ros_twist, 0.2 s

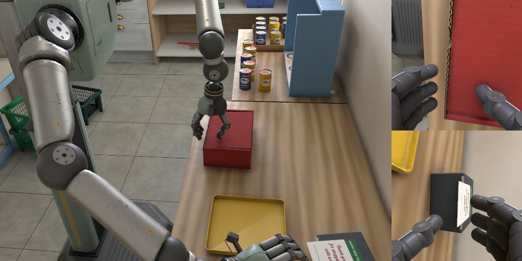R 685 -526 891, 82 48 -31, 27 16 95, 34, tips 0 -27 145, 23 25 147, 0 25 146, -23 25 147. L 453 -57 896, -10 -1 -99, 99 -2 -10, 46, tips 0 32 145, 23 -31 147, 0 -31 147, -23 -31 147. Base. Camera 573 -1073 1642, -13 80 -58, 99 13 -5

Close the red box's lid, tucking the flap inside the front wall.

right_twist: {linear: {x: 0.042, y: 0.031, z: -0.029}, angular: {x: 0.16, y: -0.29, z: -0.13}}
right_gripper: {position: 0.028}
right_thumb: {thumb_x: 0.000, thumb_y: 0.018, thumb_z: 0.001}
right_index: {index_x: 0.000, index_y: -0.020, index_z: 0.000}
right_middle: {middle_x: 0.000, middle_y: -0.015, middle_z: 0.000}
right_ring: {ring_x: 0.000, ring_y: -0.019, ring_z: 0.001}
left_twist: {linear: {x: -0.016, y: 0.014, z: 0.076}, angular: {x: 0.00, y: 0.00, z: 0.00}}
left_gripper: {position: 0.046}
left_thumb: {thumb_x: 0.000, thumb_y: -0.007, thumb_z: -0.001}
left_index: {index_x: 0.000, index_y: 0.005, index_z: 0.000}
left_middle: {middle_x: 0.000, middle_y: 0.006, middle_z: 0.000}
left_ring: {ring_x: 0.000, ring_y: 0.006, ring_z: 0.000}
cmd_vel: {linear: {x: 0.000, y: 0.000}, angular: {z: 0.00}}
